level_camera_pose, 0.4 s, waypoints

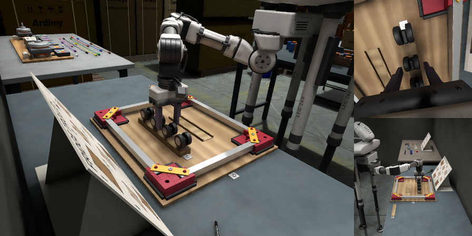R -13 353 665, 0 100 0, -81 0 -59, 54. Base. Camera 420, 2 45 89, 100 -5 0
R497588416500600500419500441054 B500500500

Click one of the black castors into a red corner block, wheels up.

R497594416500600500419500442054
